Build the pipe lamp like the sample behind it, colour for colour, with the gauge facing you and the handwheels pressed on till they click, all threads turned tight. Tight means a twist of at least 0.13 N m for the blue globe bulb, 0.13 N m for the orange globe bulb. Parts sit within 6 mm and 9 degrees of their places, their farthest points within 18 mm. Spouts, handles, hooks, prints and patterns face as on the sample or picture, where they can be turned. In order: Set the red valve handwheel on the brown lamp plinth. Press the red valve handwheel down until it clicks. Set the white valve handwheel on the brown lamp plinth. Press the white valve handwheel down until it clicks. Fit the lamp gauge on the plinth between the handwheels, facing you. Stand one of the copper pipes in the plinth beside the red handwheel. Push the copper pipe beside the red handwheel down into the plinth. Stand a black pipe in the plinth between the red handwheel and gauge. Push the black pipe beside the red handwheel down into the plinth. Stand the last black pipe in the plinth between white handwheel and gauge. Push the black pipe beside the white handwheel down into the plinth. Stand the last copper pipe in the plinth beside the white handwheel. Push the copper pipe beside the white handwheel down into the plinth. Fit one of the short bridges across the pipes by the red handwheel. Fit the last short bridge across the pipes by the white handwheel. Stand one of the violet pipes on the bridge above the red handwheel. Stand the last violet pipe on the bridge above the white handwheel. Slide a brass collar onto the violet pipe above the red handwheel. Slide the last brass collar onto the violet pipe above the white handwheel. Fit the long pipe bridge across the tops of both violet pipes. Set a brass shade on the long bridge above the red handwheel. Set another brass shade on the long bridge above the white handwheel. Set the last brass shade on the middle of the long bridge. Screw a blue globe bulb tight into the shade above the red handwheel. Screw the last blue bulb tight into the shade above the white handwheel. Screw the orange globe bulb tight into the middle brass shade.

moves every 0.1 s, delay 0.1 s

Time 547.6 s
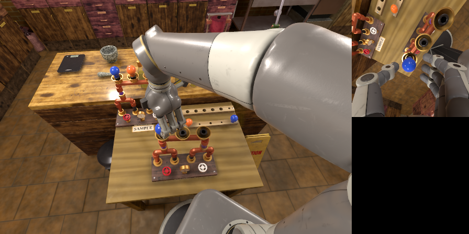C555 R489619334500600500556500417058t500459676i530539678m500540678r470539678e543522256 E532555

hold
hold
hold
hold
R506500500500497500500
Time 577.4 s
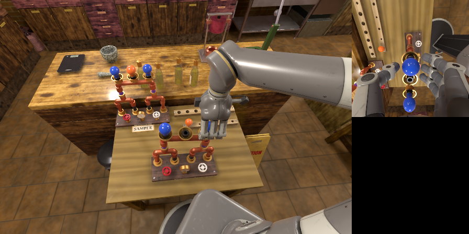C555 R530629335500600500500500400051t500461676i530536678m500536678r470536678e598538266 E532555

Rt500503500i500497500m500497500r500497500
R500500500500500500500i500495500m500495500r500495500
R500500501m500501500r500496500
R500500502500504500500t500501500i500499500m500499500r500499500
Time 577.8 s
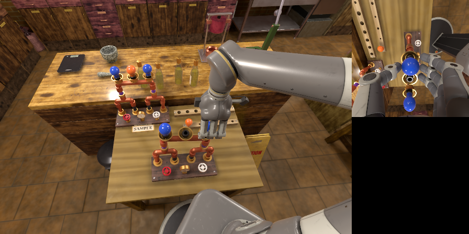C555 R530629334500600500499500400044t500465676i530532678m500533678r470532678e598538266 E532555

R500500501500523500500t500513497i500495499m500494499r500495499
R501500500500543500500t500524492i500490497m500487497r500490497
R501500499500552500500t500530488i500486495m500483495r500486495
R501500500500554500500t500525491i500490497m500480495r500490497e473482483
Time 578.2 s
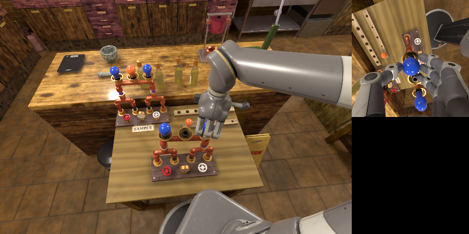C555 R530629335500600500465500406041t500470675i530525677m500534678r470526677e594535263 E532555

R500500500500553500500t500521493i500493499m500474494r500494499
R499500499500553499500t500517495i500496500m500478496r500499501
R500501499500553499500t500514495i500498500m500481496r500502501
R500501499501554499500t500512496i500502500m500484497r500504501e466487484
